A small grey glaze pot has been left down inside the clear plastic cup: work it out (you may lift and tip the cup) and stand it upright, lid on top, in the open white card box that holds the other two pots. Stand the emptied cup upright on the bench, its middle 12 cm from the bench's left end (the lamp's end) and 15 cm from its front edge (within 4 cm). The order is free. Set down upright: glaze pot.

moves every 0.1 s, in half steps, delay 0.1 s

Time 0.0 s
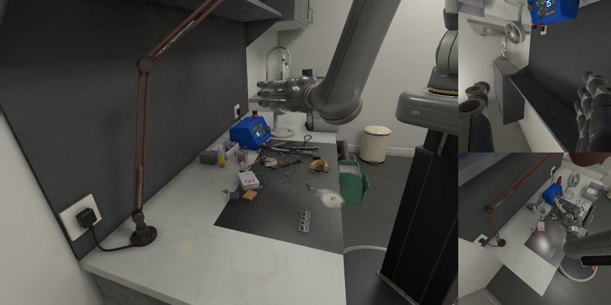C525 R545533440486507599401505486152t500408676i530590678m500590678r470590678e588435370

hold
Ri500503499r500503499
Ri500513494r500513494
Ri500520490r500520490
Ri500528483r500528483
Ri500521485r500521485
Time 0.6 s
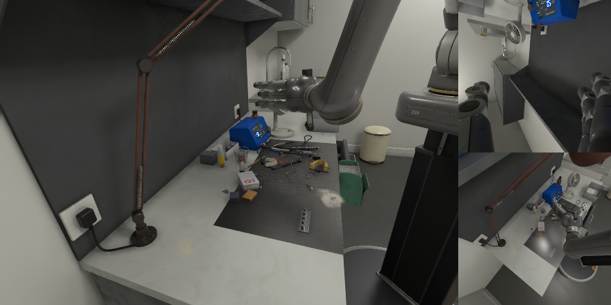C525 R545533440486507599401505486152t500408676i530606671m500590678r470606671e588435370

Ri500511491r500511491
Ri500505496r500505496
Ri500503497r500503497
hold
R500504500i500505496r500505496
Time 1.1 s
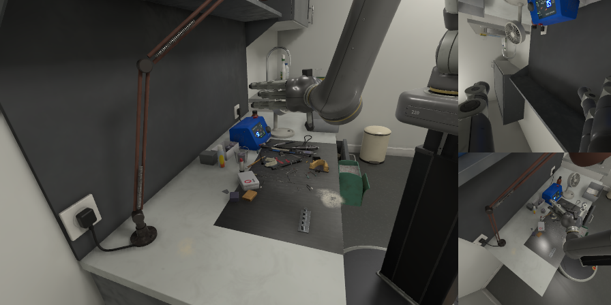C525 R545533440486507599401505486152t500407676i530619662m500590678r470619662e588435370

R500512500i500507494r500507494e500512500
R500522500e502522502
R500532500e502534502
R500542500e498542498
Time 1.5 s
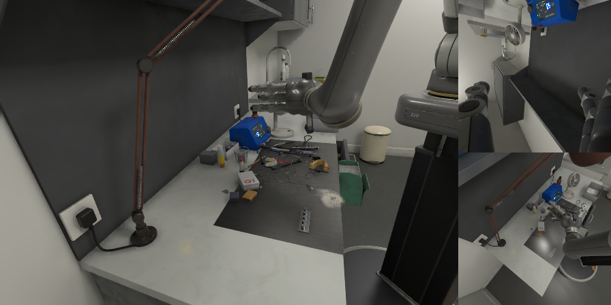C525 R545536440486507599401505486152t500407676i530622659m500590678r470622659e588438370

R500550500i500502498r500502498e493548495
R500550500e493548497
R500544500e498542500
R500538500e502538502
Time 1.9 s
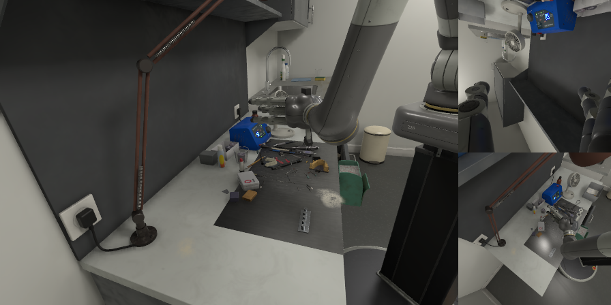C525 R545547440487507599401505486152t500407676i530623659m500590678r470623659e586448370

R500538500i500503497r500503497e502538502
R500542500e500540500
R500542500e498542500
R500538500e500538500
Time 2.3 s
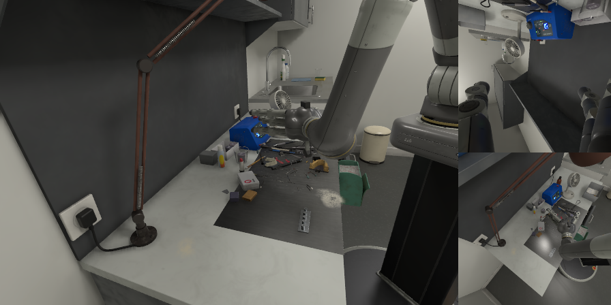C525 R545556440486507599401505486152t500407676i530623659m500590678r470623659e586457370

R500536500e502536500
R500538500e502538500
R500540500e502540502
R500540500e502540502
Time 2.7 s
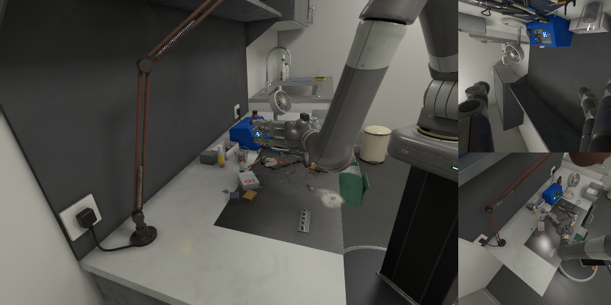C525 R545564439487507599401505486152t500407676i530623659m500590678r470623659e586466370

R500540500e500540500
R500538500e500540500
R500540500e500540500
R500540502e502540500
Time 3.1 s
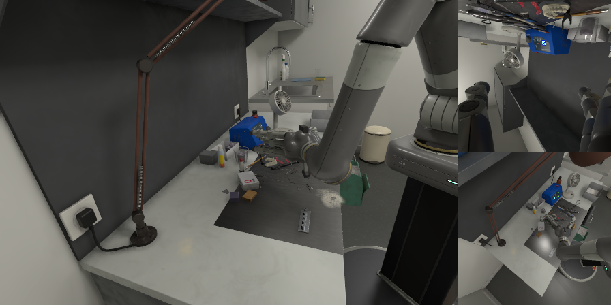C525 R545573439487507599401505486152t500407676i530623659m500590678r470623659e586475370

R500534502e507536503
R500522500e511526504
R500510500
hold
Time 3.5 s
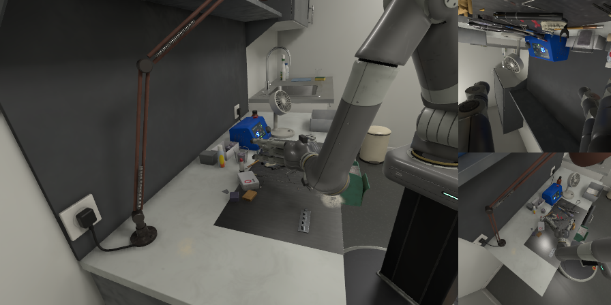C525 R545580440486507599401505486152t500407676i530623659m500590678r470623659e588482370

hold
hold
hold
R481500507495496495500t500506500i500502498m500494500r500502498
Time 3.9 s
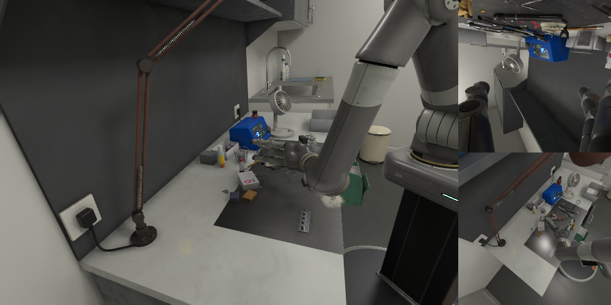C525 R545581440486507599401505486152t500407676i530623659m500590678r470623659e588483370

R460500517488490490500t500512500m500488500
R444500528483486485500t500511500m500489500
R432502532481482481500t500510499m500490499
R427502535481478481500t500508499m500490499
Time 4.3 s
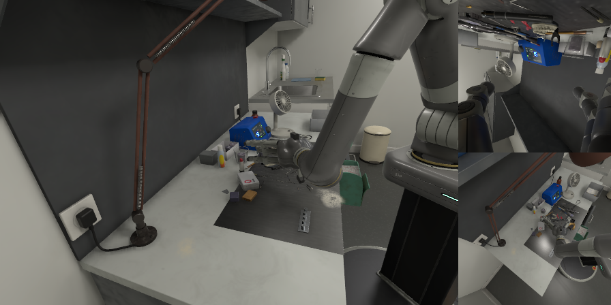C525 R537581443481515597403511480138t500418677i530622660m500579679r470622660e590480375

R427500535479476481500t500507500m500489500
R429500534478476479500t500506500m500488500
R430500532478476479500t500507500m500488500
R434500529479474481500t500507500m500488500
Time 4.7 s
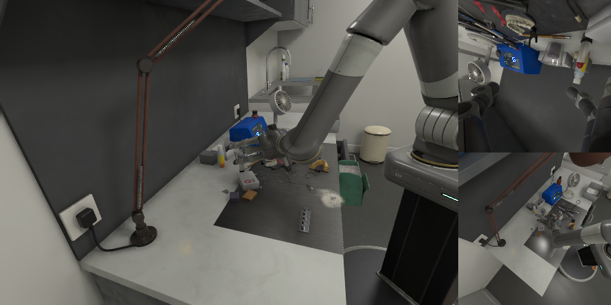C525 R521582450470533590410521462117t500426676i530621660m500566678r470621660e594475385

R438500529479472481500t500508499m500489500
R444500528481470481500t500508499m500495500
R448500527481470483500t500509500m500496500
R452500526481470485500t500509500
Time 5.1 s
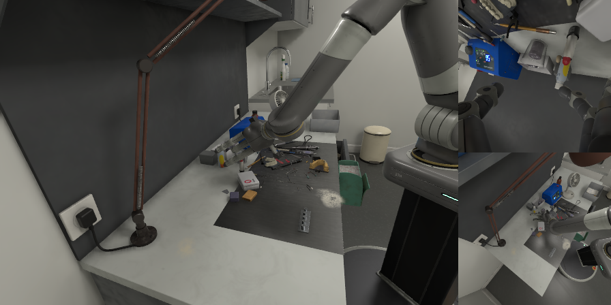C525 R507582457460551577423527442095t500435676i530621660m500553678r470621660e597472394

R456502526481470485500t500506500m500499500
R462504525481470485500t500505500i500502498m500488499r500502498
R467502522481470485500t500501500i500503497m500499500r500503497
R475500518484472489500t500503500m500502500
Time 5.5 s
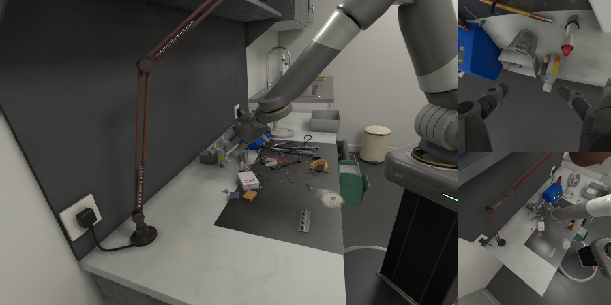C525 R497583462453565559441527424084t500442676i530621660m500549678r470621660e599471401

R481500517487474492500t500503500i500505496r500505496
R486502514488476492500
R490502514489478494500t500502500
R492502513489480496500i500501499r500501499
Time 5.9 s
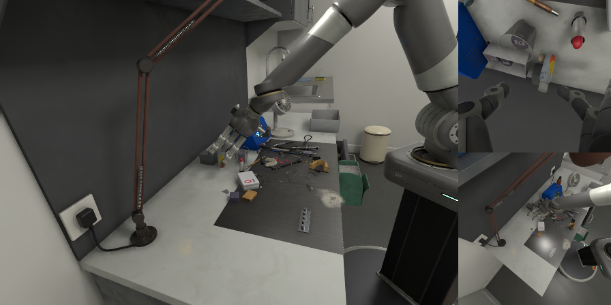C525 R492584465448574543459523412083t500445676i530624658m500551678r470624658e601471410

R494502511491482495500e516506558
R496502511491482495500e518508560
R499504508491480495500e521510565
R502502512489480496500e523512567
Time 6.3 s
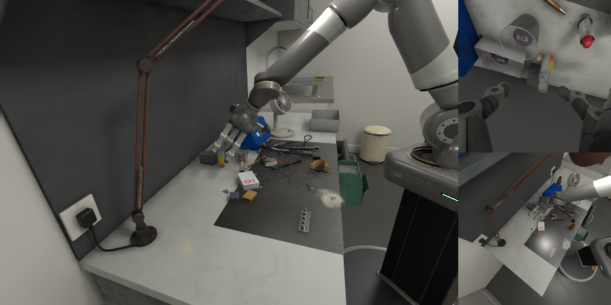C525 R491584468446579530473518405082t500446676i530625657m500551678r470625657e604472423

R502502512489480496500e524516569
R506504513489478496500e529520574
R511504514489474496500e531524578
R515504516487470496500e534530582
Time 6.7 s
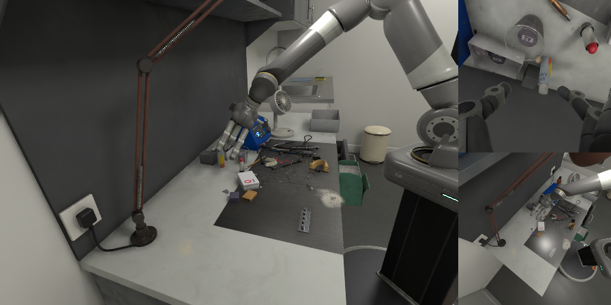C525 R491584470445582517488512401082t500446676i530625657m500551678r470625657e610475437

R519506517485468496500e539538589
R528506520484466499500e546548594
R536506520484466499500e550554593
R540506520484466499500e549558585
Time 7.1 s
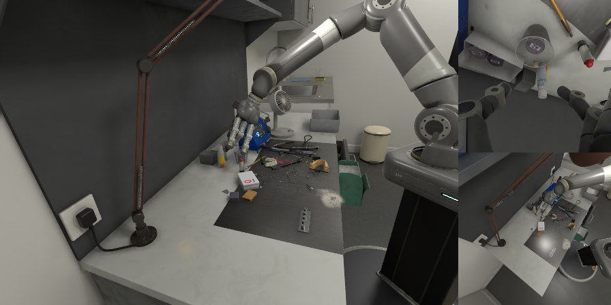C525 R496585473446584496512502401082t500446676i530625657m500551678r470625657e618482455

R544508519484466501500e545558574
R544508519484470503500
R543506515486474502500
R537506512488478500500e530546544
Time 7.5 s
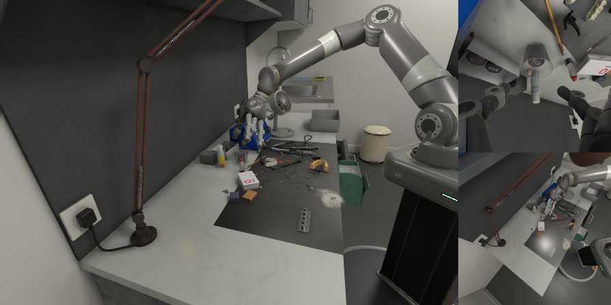C525 R505586477449582474535492407082t500446676i530625657m500551678r470625657e629493470

R530506509490482500500
R519506507494488499500
hold
hold
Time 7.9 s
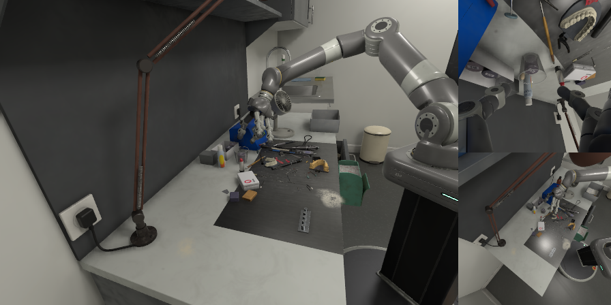C525 R511586479452579462547487413082t500446676i530625657m500551678r470625657e634501477

hold
R502500500
R495510497
R485530492
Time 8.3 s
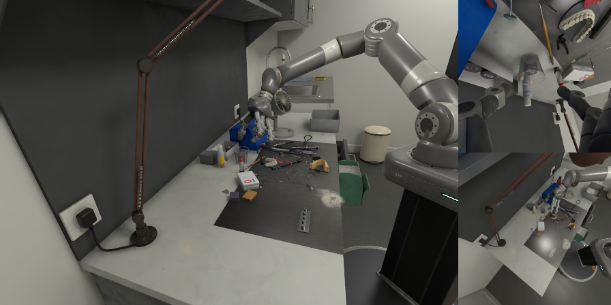C525 R511587479453579461548486413082t500446676i530625657m500551678r470625657e634501477

R476548488t500505500m500495500
R475556486
R480550489t500505500m500495500
R485542492t500505500m500496500
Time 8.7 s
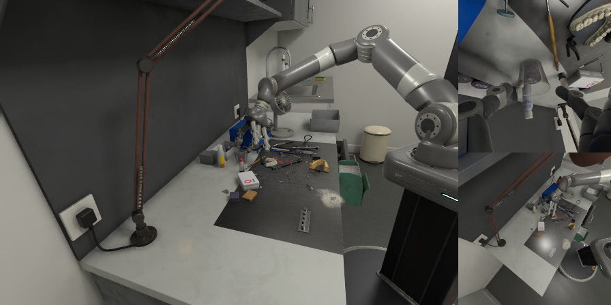C525 R506597477453579461548486413075t500449676i530625657m500547678r470625657e629506479

R491528495t500503500i500499501m500496500r500499501
R498512498t500503500i500499500m500498500r500499500
Rt500503500i500499501m500496500r500499501
Rt500501500i500501499m500501500r500501499
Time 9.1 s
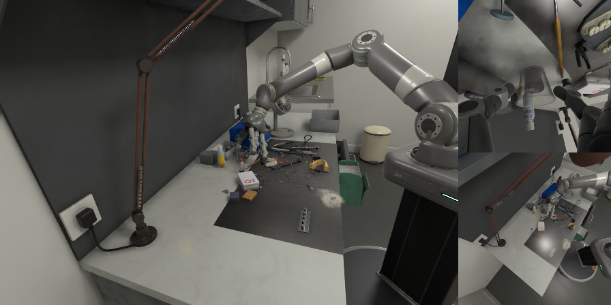C525 R505602476453579461548486413068t500453676i530623658m500544678r470623658e626509481

R500500500t500505500m500495500
Rt500505500m500495500
Rt500505500
Rt500505500m500495500
Rt500501500m500499500
